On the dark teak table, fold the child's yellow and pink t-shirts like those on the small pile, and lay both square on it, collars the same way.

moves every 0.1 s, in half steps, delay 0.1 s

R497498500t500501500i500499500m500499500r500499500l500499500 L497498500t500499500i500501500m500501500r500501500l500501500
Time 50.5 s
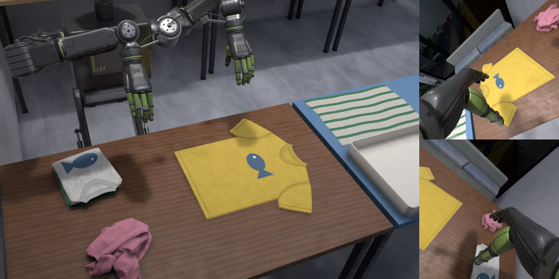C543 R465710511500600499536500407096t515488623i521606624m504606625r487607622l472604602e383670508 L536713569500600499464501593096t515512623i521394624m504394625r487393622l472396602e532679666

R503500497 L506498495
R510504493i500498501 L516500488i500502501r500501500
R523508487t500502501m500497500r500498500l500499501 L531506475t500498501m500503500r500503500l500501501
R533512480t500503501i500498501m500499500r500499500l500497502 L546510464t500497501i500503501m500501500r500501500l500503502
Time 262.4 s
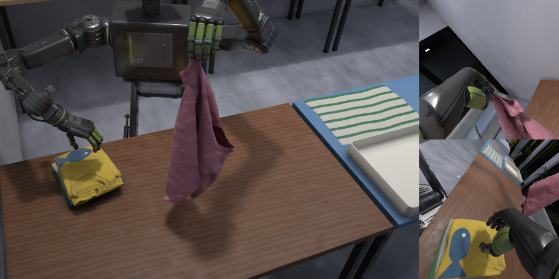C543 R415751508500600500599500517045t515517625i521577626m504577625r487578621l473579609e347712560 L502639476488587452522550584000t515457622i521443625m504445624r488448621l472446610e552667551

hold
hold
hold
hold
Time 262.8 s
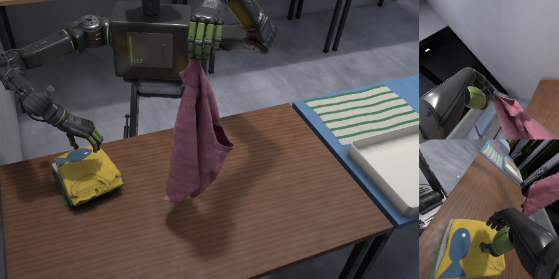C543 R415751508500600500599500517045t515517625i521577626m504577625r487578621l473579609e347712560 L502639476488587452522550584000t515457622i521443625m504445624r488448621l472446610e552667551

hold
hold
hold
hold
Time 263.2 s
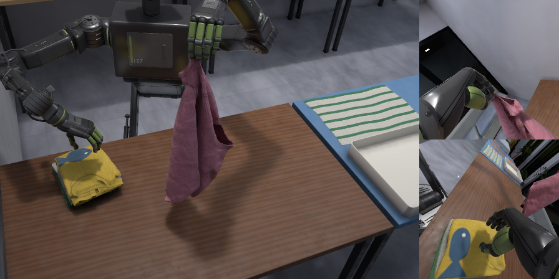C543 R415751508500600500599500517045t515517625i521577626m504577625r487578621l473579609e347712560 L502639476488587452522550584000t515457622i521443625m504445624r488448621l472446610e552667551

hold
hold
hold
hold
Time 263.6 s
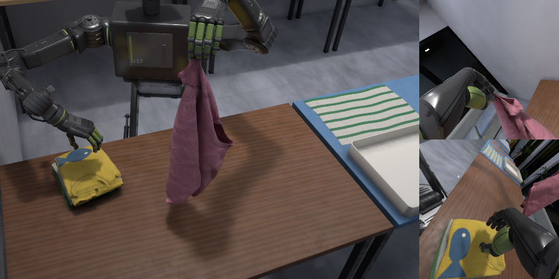C543 R415751508500600500599500517045t515517625i521577626m504577625r487578621l473579609e347712560 L502639476488587452522550584000t515457622i521443625m504445624r488448621l472446610e552667551

hold
hold
hold
hold
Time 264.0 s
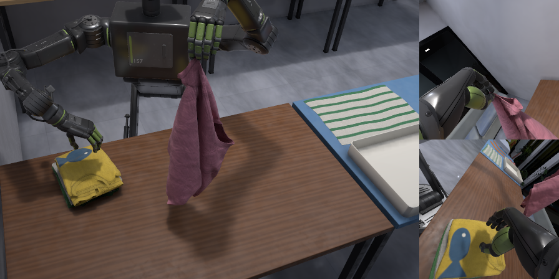C543 R415751508500600500599500517045t515517625i521577626m504577625r487578621l473579609e347712560 L502639476488587452522550584000t515457622i521443625m504445624r488448621l472446610e552667551

hold
hold
hold
hold
B500501507
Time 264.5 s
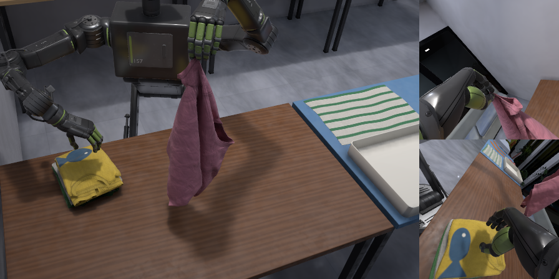C543 R415751508500600500599500517045t515517625i521577626m504577625r487578621l473579609e347712560 L502639476488587452522550584000t515457622i521443625m504445624r488448621l472446610e552667551

B499502521
L503498503 B498503538
B497504552
B497505562
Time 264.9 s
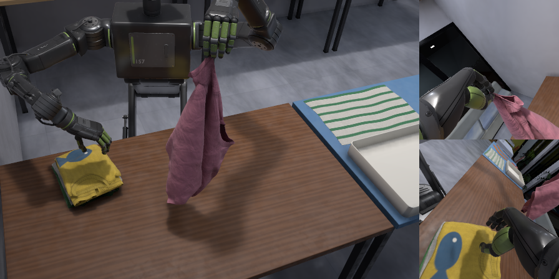C543 R428751504500600500596500527045t515517625i521577626m504577625r487578621l473579609e355712549 L518639482493587451513550586000t515457622i521443625m504445624r488448621l472446610e560667562

B496506565
B496506565
B497505559
B498504550
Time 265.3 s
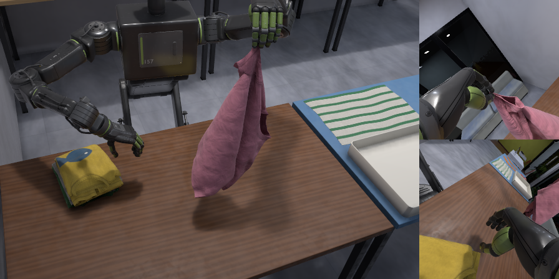C543 R454751502500600500589500545045t515517625i521577626m504577625r487578621l473579609e373712532 L547639497502587450496550587000t515457622i521443625m504445624r488448621l472446610e572667584

B498503535
B499501518
hold
hold
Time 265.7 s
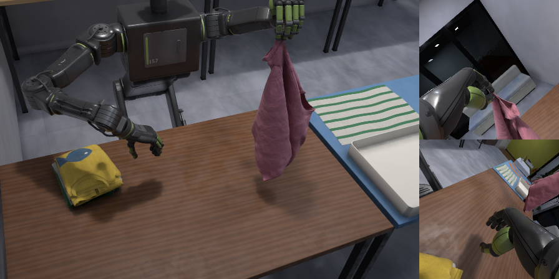C543 R463751502500600500586500551045t515517625i521577626m504577625r487578621l473579609e380712526 L556639504505587450490550586000t515457622i521444625m504445624r488448621l472446610e575667592

hold
hold
hold
hold
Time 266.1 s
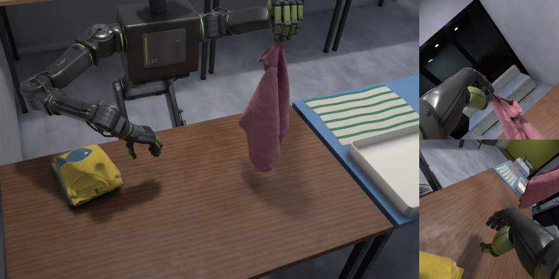C543 R462751502500600500586500551045t515517625i521577626m504577625r487578621l473579609e380712526 L555639503506587451490550586000t515457622i521444625m504445624r488448621l472446610e575667592

hold
hold
hold
L500498503
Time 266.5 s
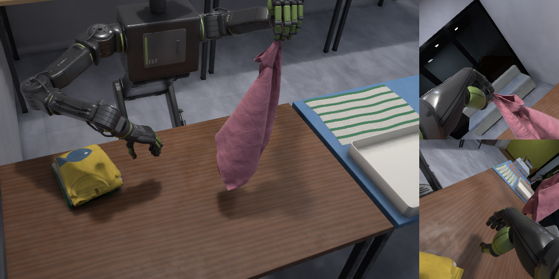C543 R462751502500600500586500551045t515517625i521577626m504577625r487578621l473579609e380712526 L555639503506587451490550586000t515457622i521444625m504445624r488448621l472446610e575667592

hold
hold
hold
hold
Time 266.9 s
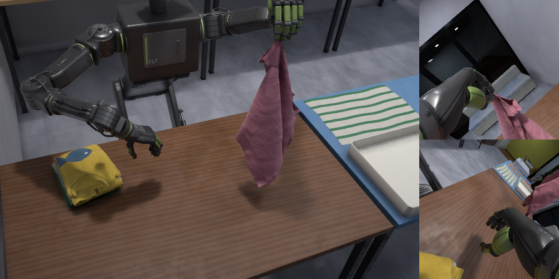C543 R462751502500600500586500551045t515517625i521577626m504577625r487578621l473579609e380712526 L555639503506587450490550586000t515457622i521444625m504445624r488448621l472446610e575667592

hold
hold
hold
hold
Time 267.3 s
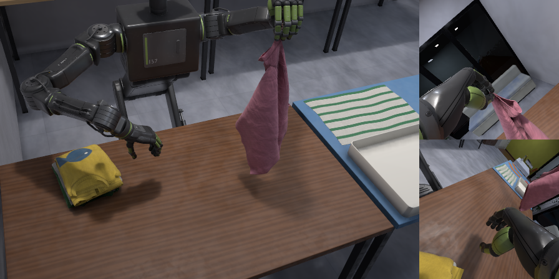C543 R462751502500600500586500551045t515517625i521577626m504577625r487578621l473579609e380712526 L555639503506587451490550586000t515457622i521444625m504445624r488448621l472446610e575667592

hold
hold
hold
hold
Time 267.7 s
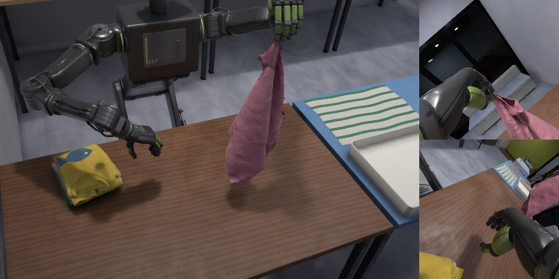C543 R462751502500600500586500551045t515517625i521577626m504577625r487578621l473579609e380712526 L555639503506587451490550586000t515457622i521444625m504445624r488448621l472446610e575667592

hold
hold
hold
hold
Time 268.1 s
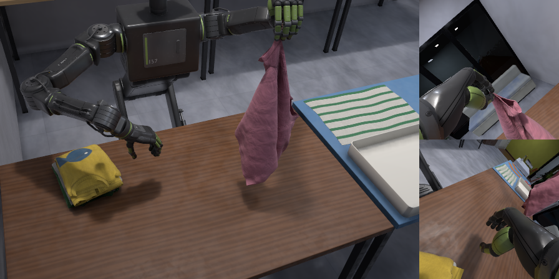C543 R462751502500600500586500551045t515517625i521577626m504577625r487578621l473579609e380712526 L555639503506587451490550586000t515457622i521444625m504445624r488448621l472446610e575667592

hold
hold
hold
hold
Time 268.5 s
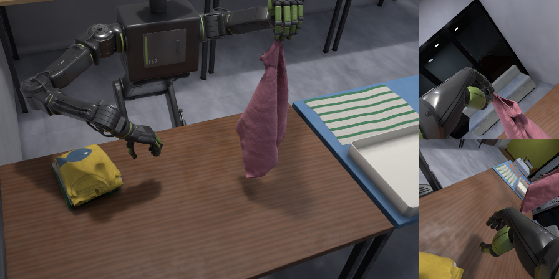C543 R462751502500600500586500551045t515517625i521577626m504577625r487578621l473579609e380712526 L555639503506587451490550586000t515457622i521444625m504445624r488448621l472446610e575667592

hold
hold
hold
hold
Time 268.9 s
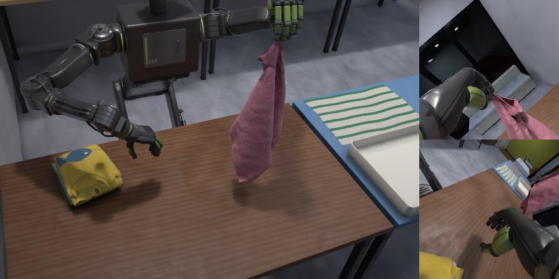C543 R462751502500600500586500551045t515517625i521577626m504577625r487578621l473579609e380712526 L555639503506587451490550586000t515457622i521444625m504445624r488448621l472446610e575667592

hold
hold
hold
hold
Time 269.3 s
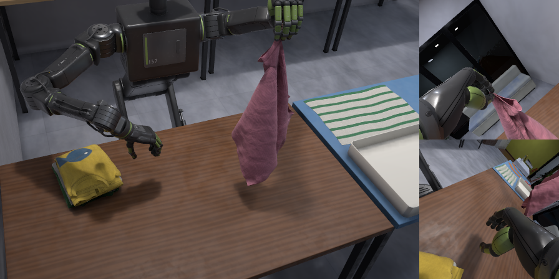C543 R462751502500600500586500551045t515517625i521577626m504577625r487578621l473579609e380712526 L555639503506587451490550586000t515457622i521444625m504445624r488448621l472446610e575667592

hold
hold
hold
hold
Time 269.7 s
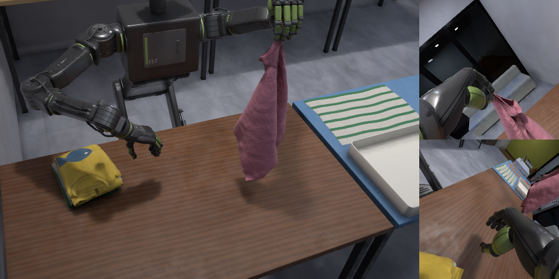C543 R462751502500600500586500551045t515517625i521577626m504577625r487578621l473579609e380712526 L555639503506587451490550586000t515457622i521444625m504445624r488448621l472446610e575667592

hold
hold
hold
hold
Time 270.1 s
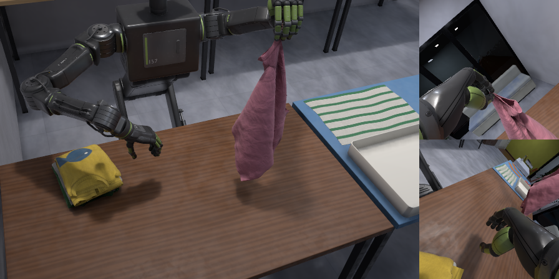C543 R462751502500600500586500551045t515517625i521577626m504577625r487578621l473579609e380712526 L555639503506587451490550586000t515457622i521444625m504445624r488448621l472446610e575667592

hold
hold
hold
hold
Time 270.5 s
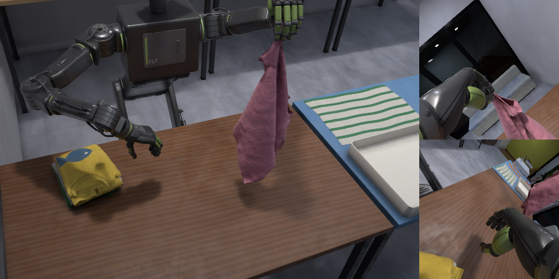C543 R462751502500600500586500551045t515517625i521577626m504577625r487578621l473579609e380712526 L555639503506587451490550586000t515457622i521444625m504445624r488448621l472446610e575667592

hold
hold
hold
hold
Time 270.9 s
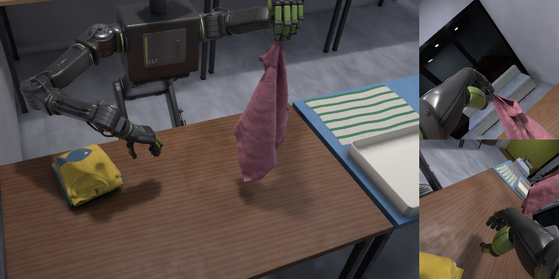C543 R462751502500600500586500551045t515517625i521577626m504577625r487578621l473579609e380712526 L555639503506587451490550586000t515457622i521444625m504445624r488448621l472446610e575667592

hold
hold
hold
hold
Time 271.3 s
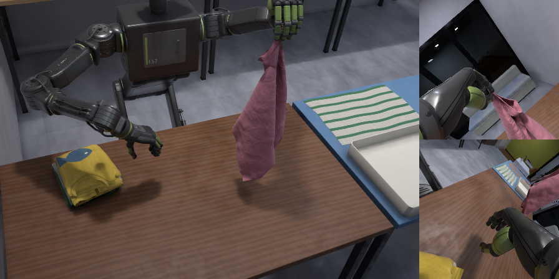C543 R462751502500600500586500551045t515517625i521577626m504577625r487578621l473579609e380712526 L555639503506587451490550586000t515457622i521444625m504445624r488448621l472446610e575667592

hold
hold
hold
hold
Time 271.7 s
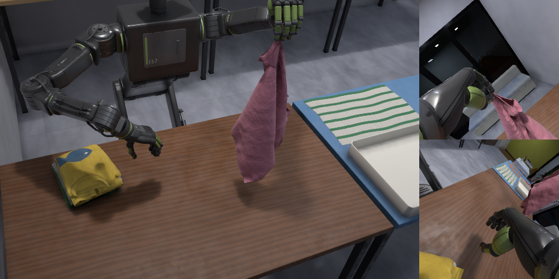C543 R462751502500600500586500551045t515517625i521577626m504577625r487578621l473579609e380712526 L555639503506587451490550586000t515457622i521444625m504445624r488448621l472446610e575667592

hold
hold
hold
hold
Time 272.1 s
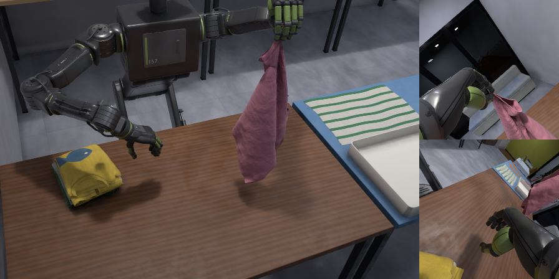C543 R462751502500600500586500551045t515517625i521577626m504577625r487578621l473579609e380712526 L555639503506587451490550586000t515457622i521444625m504445624r488448621l472446610e575667592

hold
hold
hold
hold
